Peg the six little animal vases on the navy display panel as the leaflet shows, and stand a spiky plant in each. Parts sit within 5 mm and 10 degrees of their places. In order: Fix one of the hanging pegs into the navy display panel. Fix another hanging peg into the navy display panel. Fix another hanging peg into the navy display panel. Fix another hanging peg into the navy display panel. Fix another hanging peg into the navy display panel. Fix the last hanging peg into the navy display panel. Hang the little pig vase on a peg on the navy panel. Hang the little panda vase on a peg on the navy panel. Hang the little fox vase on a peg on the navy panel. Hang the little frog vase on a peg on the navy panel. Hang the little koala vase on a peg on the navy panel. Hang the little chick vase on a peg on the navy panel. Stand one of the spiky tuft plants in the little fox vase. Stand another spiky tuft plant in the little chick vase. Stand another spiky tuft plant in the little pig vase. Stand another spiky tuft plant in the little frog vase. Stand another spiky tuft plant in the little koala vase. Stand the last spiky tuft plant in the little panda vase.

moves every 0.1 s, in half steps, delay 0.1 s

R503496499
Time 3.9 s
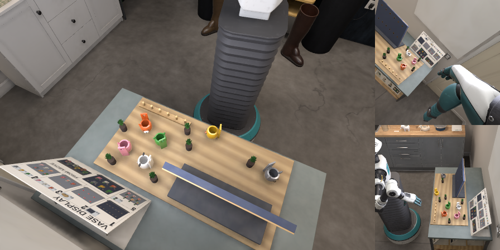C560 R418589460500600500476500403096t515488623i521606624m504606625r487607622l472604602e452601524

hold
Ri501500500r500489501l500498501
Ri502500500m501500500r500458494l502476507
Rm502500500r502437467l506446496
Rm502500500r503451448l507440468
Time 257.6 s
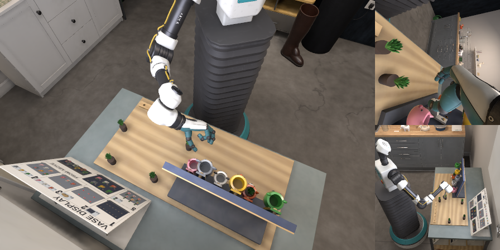C560 R509696345534576445585501553052t515514624i524581625m507581625r490540566l479539559e468665434

R431506561508474506500
R438504551508478506500
R454506539506482505500
R472508523504486502500
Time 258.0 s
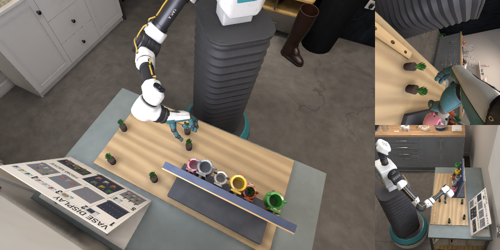C560 R495698358539581456574501567052t515514624i524581625m507581625r490540566l479539559e455656439

R488508512502492501500
R498502505502496501500
hold
hold
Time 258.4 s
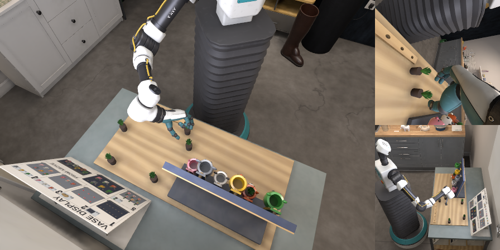C560 R493700360541582459570500571052t515514624i524581625m507581625r490540566l479539559e454655439

hold
hold
R500498500
R501500498
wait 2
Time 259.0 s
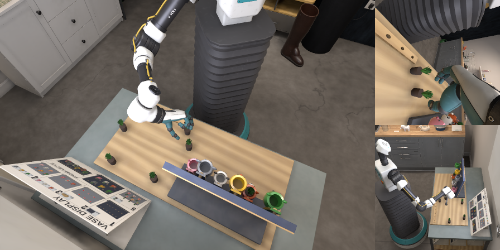C560 R493700360541582459570500571052t515514624i524581625m507581625r490540566l479539559e454655439

hold
R513518491t500506500i500495500m500495500
R524538480
R528542477i500495500m500495500
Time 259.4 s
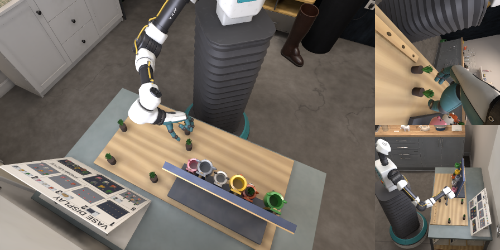C560 R494703359541582459570500571047t515516624i524578625m507578625r490540566l479539559e456657438

R522534481t500504500i500496500m500495500
R514522489t500504500i500496500m500495500
R509510495i500496500m500495500
Rt500504500i500496500m500495500
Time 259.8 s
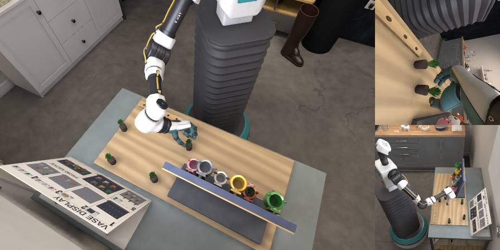C560 R498710355541582460570500571034t515522624i524572625m507571625r490540566l479539559e466662433

R504498502t500504500i500496500m500495500
Rt500504500i500496500m500495500
Rt500504500i500496500m500495500
R501496503t499500500i500496500m499500500
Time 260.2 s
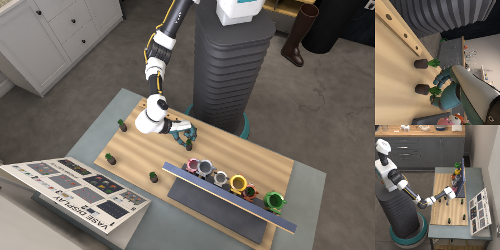C560 R498710355541582459570500571026t515525625i524567625m507566625r490540566l479539559e466663433

R501494503i500496501
R501490503i500496500
R502486501i500495500
R502484501i500494500
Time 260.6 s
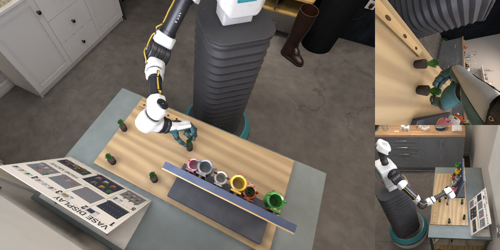C560 R498709355541582459570500571025t515525625i524563626m506566625r490540566l479539559e466662433

R502482501t501503500i500499500m500499500
R501486503t501508499i499499499m500497499r500500499l500500499
Rr500500497l501500498
Ri499498499l501500497
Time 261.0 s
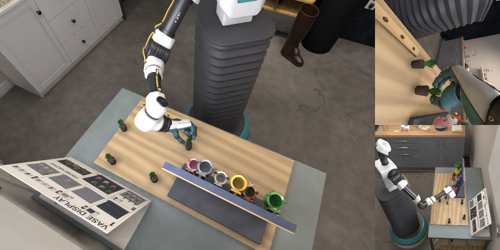C560 R498707355541582459570500571022t515526625i524562626m506566625r490540564l479539558e465662433

Rt500507498i500496499m500497499r500500497
R503496499t500508498m500496499r500500497l500500497
R510486493502502501500r500500497
R519476487502506501500t501509498i499495498m500495498r500500497l501501498
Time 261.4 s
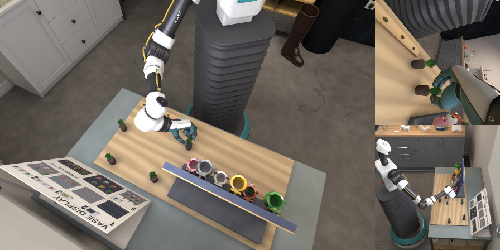C560 R498707354541582459570500571022t515527624i524561626m506566625r490540561l479539555e465662433

R528464477504510502500r500501497l501501498
R535452470506512501500t501510498l500501498
R544438461506516501500i499495499m500495499r499501498
R550430452506518501500l500501499
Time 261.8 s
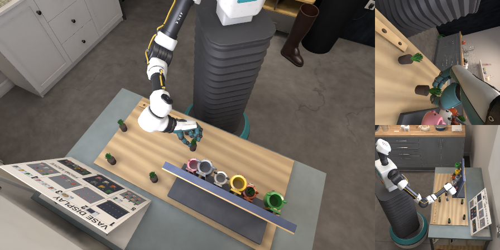C560 R505697348536584459577498564021t515527624i524561625m506565625r490541558l479540552e470661427

R552424449506520501500r500501498l500501499
R551420446506522501500t501511497
R550418443506524501500r500501499l500501499
R546416442506524501500m500494498
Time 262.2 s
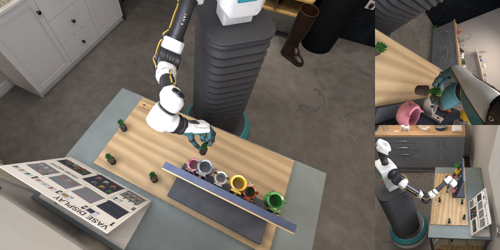C560 R515682336530586459586495551021t515527624i524561625m506565626r490542556l478541551e480659417

R543416445506524501500i499494498r499501500
R540416446504524500500
R539414443504526500500t500512497
R537412442504528502500
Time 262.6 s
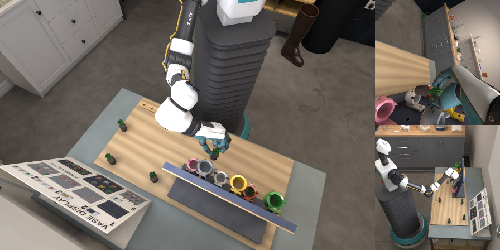C560 R523665323522588458593493535021t515527624i524560625m506565625r490543556l478542551e491651405

R533414440504528502500t501512497
R534414439502530501500
R534424439502530501500
R536436439502530501500
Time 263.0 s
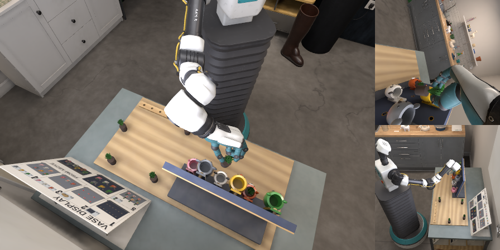C560 R528650311514589457598493517021t515527624i524560625m506565625r489543556l478542551e500642397

R535462441502530501500
R534484445499528502500
R522508457497518501500
R507518470497510501500
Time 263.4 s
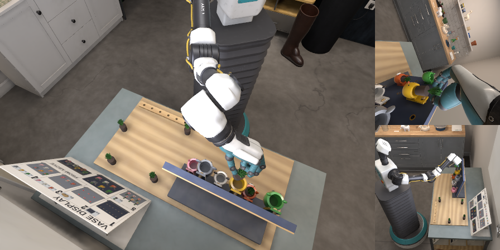C560 R535644298505590457600493496021t515527624i524560625m506565625r489543556l478542551e512628390

R498516486
R499504497
hold
hold
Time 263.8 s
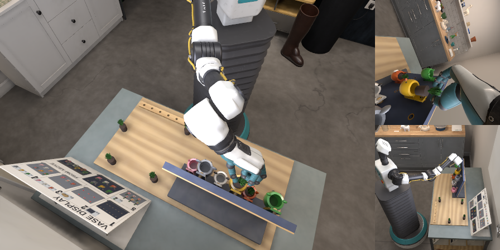C560 R535647295504590456600493494021t515527624i524560625m506565625r489543556l478542551e512627390

hold
hold
R502498505
hold
R502496505
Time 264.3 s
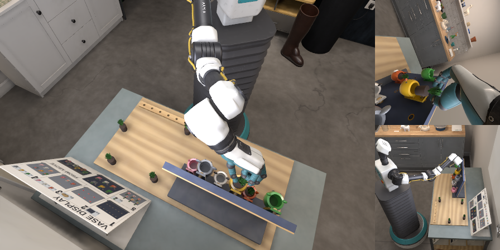C560 R535647295504590456600493494021t515527624i524560625m506565625r489543556l478542551e512627390

hold
hold
hold
R501500507496502494500
R498506510495502487500
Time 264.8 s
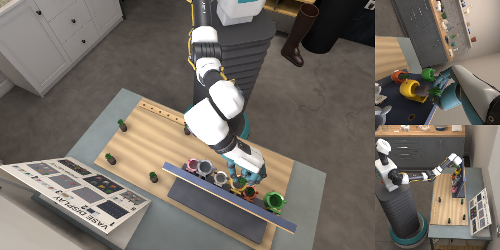C560 R535647296504590456600493494021t515527624i524560625m506565625r489543556l478542551e512629391

R498514510495502487500
R499514508495502491500
R503516508
R504520506
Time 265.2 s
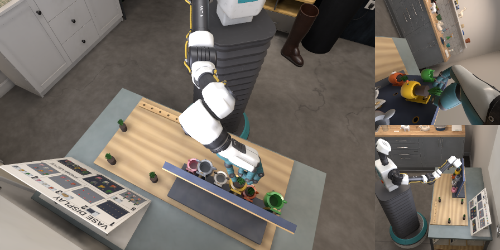C560 R534650297510588453599485493021t515527624i524560625m506565625r489543556l478542551e509635393

R506520505
R506522507
R503520508
R501518507
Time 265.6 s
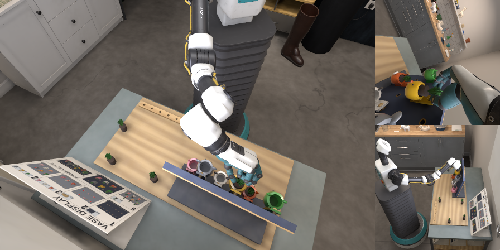C560 R535655297510588453599485493021t515527624i524560625m506565625r489543556l478542551e509638394

R502512505
R503506503
hold
hold
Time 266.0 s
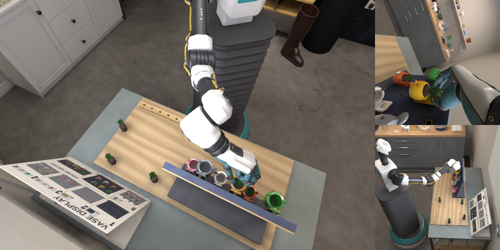C560 R535658298510587453599485493021t515527624i524560625m506565625r489543556l478542551e509640396

hold
hold
hold
R503498503t501506499i500497499m500497499
Rt500499500i500499500m500499500
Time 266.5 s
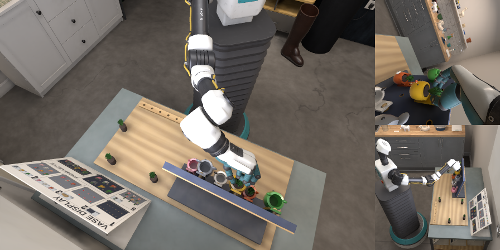C560 R535658298510587453599485493021t515527624i524560625m506565625r489543556l478542551e509640395

Rt500498500i500502500m500502500
Rt500496500i500505500m500505500
R501498503t500491500i500515500m500511500r500499502l500499501
Rt501490500i500515500m500511500r500500504l501497503
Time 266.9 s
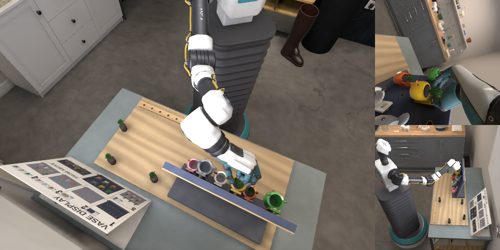C560 R535659298510588453599485493028t514523624i524564625m506569626r489543556l478542551e509640396

Rt501494500r500499503l500499504
Rr501497504l500499503
R502494505t500498500i500504500m500503500r501498504l500501504
R502480514t500498500r500499504
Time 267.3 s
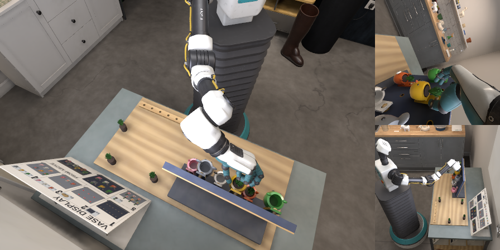C560 R535659298510588453599485493048t515515624i524577625m506578626r490540561l478540555e509640396

R500466524
R490458533497502501500r500500502l500500501
R474462539496504500500r500500502
R446474537492506503500
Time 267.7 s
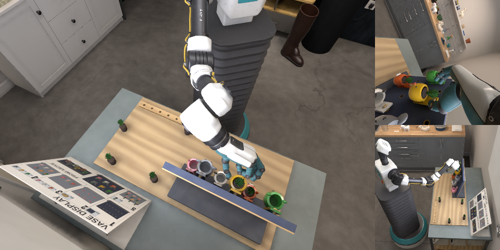C560 R535654302509587452599485493052t515514624i524580625m506580626r490540564l478540558e507643397

R419486534489510504500l501499501
R405498532489512506500
R403504531488512508500
R403510531488514508500l500500501
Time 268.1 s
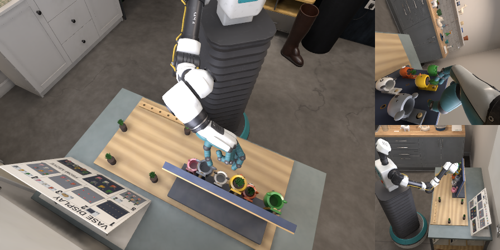C560 R519651308504584445598487487052t515514624i524580625m506580626r490540566l479540559e494651404

R408514533488514508500
R412526535490514508500
R417536539491514511500
R428552542491512511500
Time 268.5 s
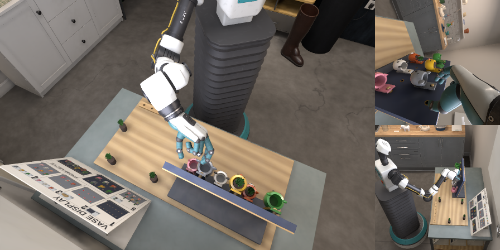C560 R496655316491578438597492477052t515514624i524580625m506580626r490540566l478540560e469655420

R440564545491512511500
R448574547493512510500
R455580546493510510500
R459584537493510510500
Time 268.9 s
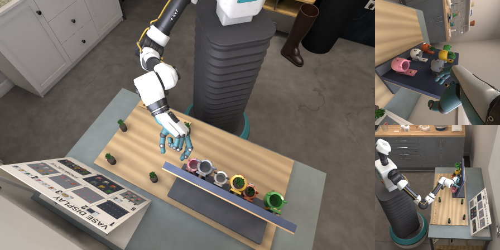C560 R483670325480573435595498468052t515514624i524580625m506580626r490540566l478540560e455656438

R462590531494510508500
R465588519493512506500
R467584509491512505500
R471574502489510504500
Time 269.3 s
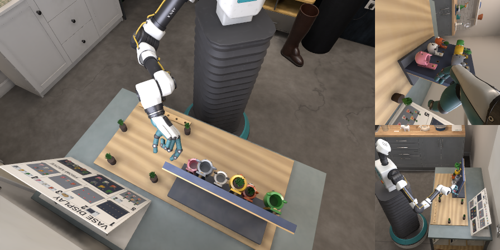C560 R475686330472570434593501462052t515514624i524580625m506580626r490540566l478540560e453658447

R475562497492510503500
R480548491495508502500
R487534485495504502500
R494516489
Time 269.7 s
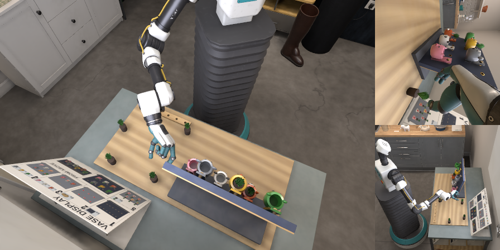C560 R469701329466565432590500456052t515514624i524580625m506580626r490540566l478540560e459665450

R499504497
R504498502500502500500
R503496503
hold
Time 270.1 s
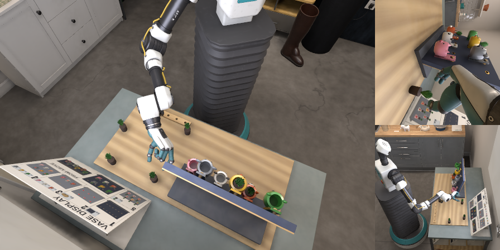C560 R468703328465564432589500455052t515514624i524580625m506580626r490540566l478540560e460666450

hold
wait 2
R503498499
R501496498
hold
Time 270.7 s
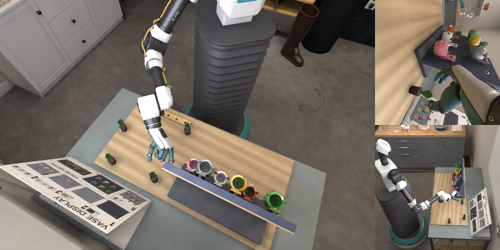C560 R468702327465564432589500455052t515514624i524580625m506580626r490540566l478540560e460666449

R502496501
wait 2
R494514484t500505500i500495500m500495500
R484530467
R482534461t500505500i500495500m500495500
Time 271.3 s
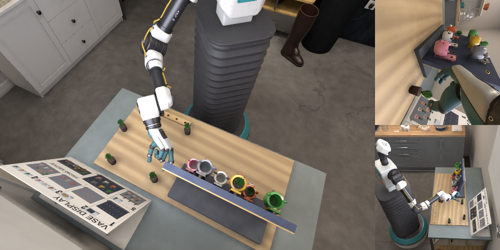C560 R467705325465564432589500455047t515516625i524577625m506578626r490540566l478540560e463666446

R488528468t500504500i500495500m500494500
R491518481t500504500i500495500m500494500
R495506491t500504500i500495500m500494500
R498500499t500504500i500495500m500494500
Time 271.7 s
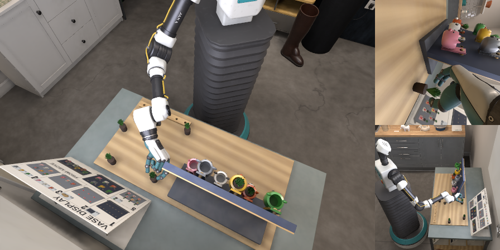C560 R464710319465564432589500455036t515520625i524572625m506571626r490540566l478540560e466667441

R502498501t500504500i500495500m500494500
Rt500505500i500495500m500494500
Rt500505500i500495500m500494500
R502494501t499500500i500495500m500499499
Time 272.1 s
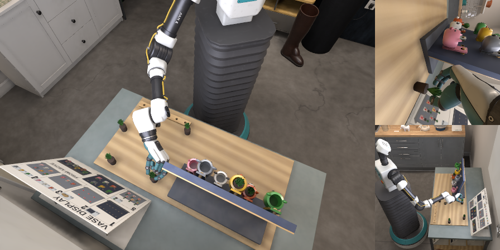C560 R464711319465564432589500455025t515525625i524565625m506565626r490540566l478540560e467667440

R502492501i500495500
R501488503i500495500
R503486503i500494500
R503484503t501506499i499499500m500499500
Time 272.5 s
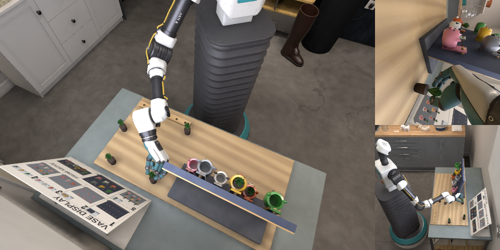C560 R464710319465564432589500455024t515523625i524559626m506564625r490540566l478540560e466666440

R502482501t501511498i499498499m500497499r500501498l500500498
R502486501t502514497i499496498m500495498r500500497
Rt501512497r500500497l501500497
Ri498493498m500493498r500500497
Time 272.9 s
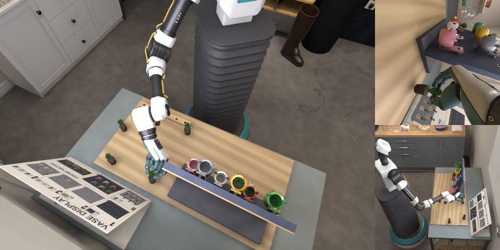C560 R464707319465564432589500455021t515526624i524560626m506564625r490540564l478540558e466666440

Rr500500497l501501498
R503494503500498500500t501509498i499494498m499495498r500500497l501500498
R509486509499496502500r500500497l500500498
R516476514498494504500i499495498l500500498
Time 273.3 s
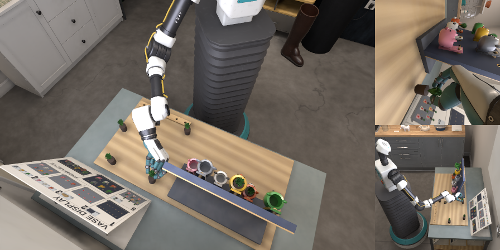C560 R464707319466564431590500456021t515526624i524559626m506563625r490540560l479540555e465666441

R526466520498490504500m500496499r500501498l500500498
R535456525500486504500
R545446531499482506500t500510498r500501498l500501498
R552434536497480507500
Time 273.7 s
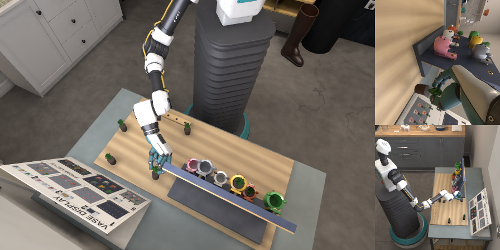C560 R470700323469563428593503463021t515526624i524559626m506564625r490541558l479540553e460664445

R559430540496480509500t500512498i499494498m500495498r499501499
R564428538496480509500t501513497m500494498l500501499
R570432529494478508500i499493498r500501499
R577436519490478507500r500501499
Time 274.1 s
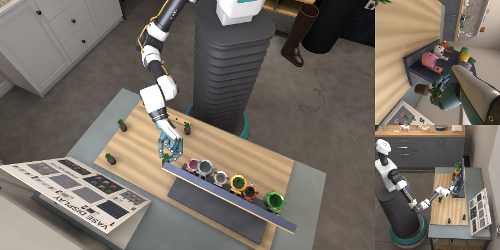C560 R482686330476558422597508476020t514526625i524559626m506564625r490542557l478542551e455662449

R578450507489480504500r500501499
R580466499488480501500
R571494497491482500500
R559514496494486499500
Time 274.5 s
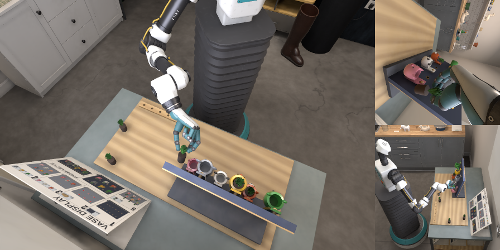C560 R498677331487551415599509490020t514526624i524559626m506564625r490543556l478542551e464668447

R535522491496492498500
R517520488496496498500
R504512491
hold
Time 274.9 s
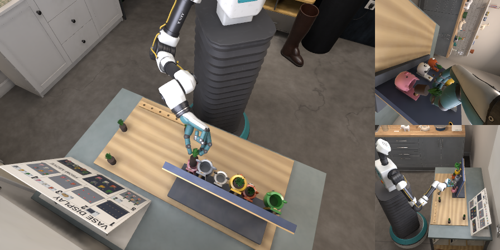C560 R505681330491549413600509495020t514526624i524559626m506564625r490543556l478542551e470671446

hold
hold
R502502501512500497500
R501508498525500494500
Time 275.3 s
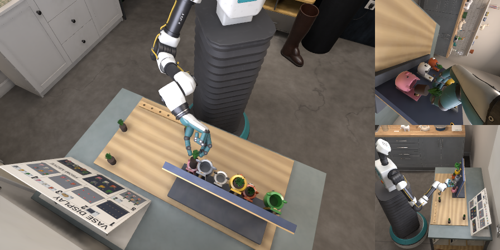C560 R505682329492552415600508496020t514526624i524559626m506564625r490543556l478542551e471671445

R498510495528500491500
R497512492524502491500
R496514489524502491500
R497516488525500487500
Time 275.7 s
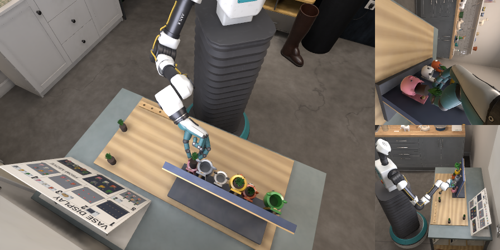C560 R504686328495567426600502496020t514526624i524559626m506564625r490543556l478542551e471669439

R496514485528500486500
R493516486528500486500
R496516489525500487500m500493497
R496514494520500489500
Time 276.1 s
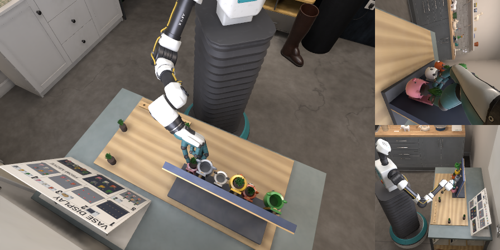C560 R503691325503580440600493495020t514526624i524559626m506564625r490543556l478542551e473665430

R501510498511500494500
R502506501t502509498i499495498m500495498
R503502503
R501500503
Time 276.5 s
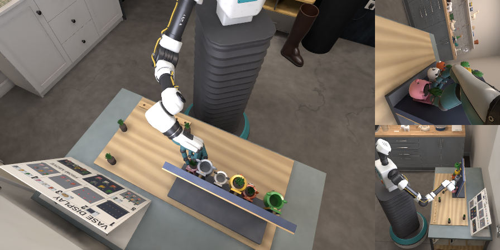C560 R503693325505583445599490495021t515526624i524559625m507563625r490543556l478542551e474665428

Rt502510498
Rt502511498i499494498m499494498
Rt501509499i499496499m500496499
R501500503t500503500i500499500m500499500
Rt500499500i500501500m500501500
